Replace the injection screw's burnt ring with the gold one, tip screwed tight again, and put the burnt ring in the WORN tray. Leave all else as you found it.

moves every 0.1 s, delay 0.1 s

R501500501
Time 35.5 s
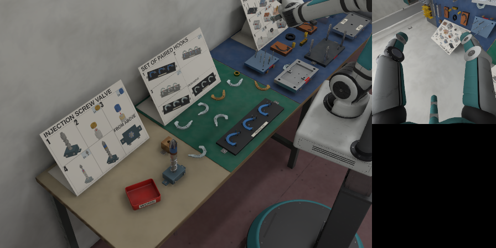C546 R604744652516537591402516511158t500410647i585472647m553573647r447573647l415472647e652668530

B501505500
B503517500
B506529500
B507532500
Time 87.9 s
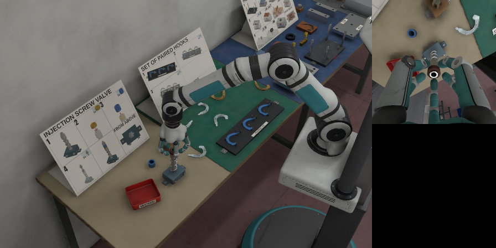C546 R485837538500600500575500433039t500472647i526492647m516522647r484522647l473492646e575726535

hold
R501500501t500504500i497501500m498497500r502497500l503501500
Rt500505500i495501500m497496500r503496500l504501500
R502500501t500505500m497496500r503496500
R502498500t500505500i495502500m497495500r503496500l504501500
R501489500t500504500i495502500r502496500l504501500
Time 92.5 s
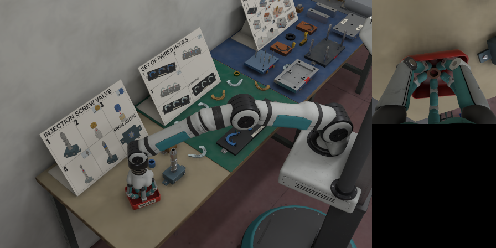C546 R454874512500600500578500438030t500477645i522493645m513519646r487518645l477492645e547770524

R501498500t500497501l501500500
R501491500r497504501
R502482501t500497502r497504502
R502469502t500499501m501501500r499502501
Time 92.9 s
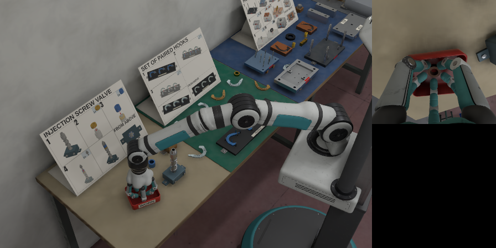C546 R454872512500600500578500438034t500475646i523493646m513519646r485520645l478492645e547770524

R502460505500501501500r501500501l499500501
R504456515500503501500t500501500i501499501m501501501
R506457526500505502500l498500501
R508463536500507503500
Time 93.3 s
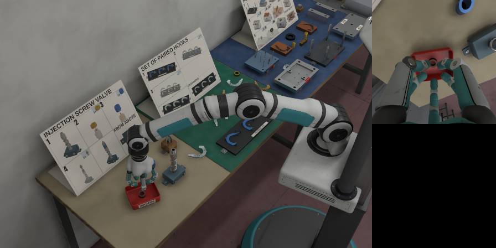C546 R454855517499600500577501436035t500474647i523492646m514521646r485521647l477492646e551760525

R511470543500509503500i501500500
R513476547500510503500
R514480549500510504500
R516484550500510504500
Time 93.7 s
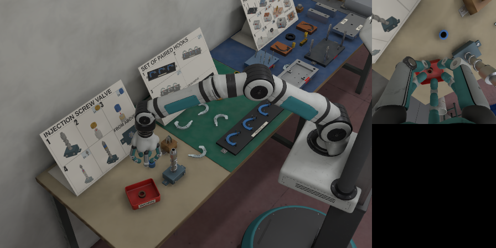C546 R458843536493600500567505426035t500475647i524492647m515521647r485521647l476492646e558746533

R518487550500510504500
R518489550500511503500
R519490550501511503500
R520492550501511503500
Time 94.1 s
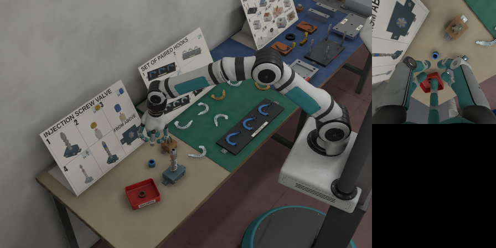C546 R465838557488599501554508416035t500475647i524492647m515521647r485521647l476492646e565737542

R521494550500512502500
R522495550500512501500
R523496549500512500500
R524497549500512500500
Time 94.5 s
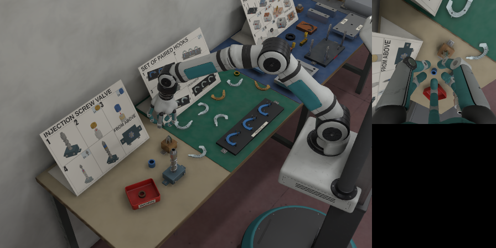C546 R474836579486599504538509408035t500475647i524492647m515521647r485521647l476492646e572732550

R524498549500512500500
R525499548500512500500
R525500548500512500500
R526500548500512500500
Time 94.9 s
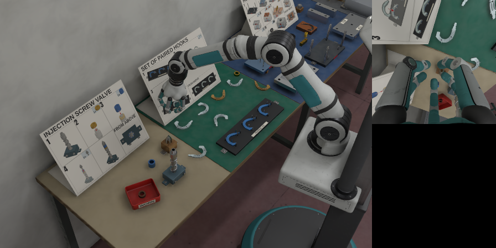C546 R484836600486599506521508403035t500475647i524492647m515521647r485521647l476492646e576730558

R528501547500513500500
R529502546500513500500
R529503546500512500500
R529504546500512500500
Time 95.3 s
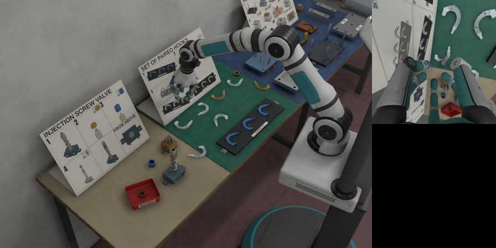C546 R496837621487599507502508400035t500475647i524492647m515521647r485521647l476492646e580730566

R530504545500512500500
R531504544500512500500
R531504544500512500500
R532506543501512500500
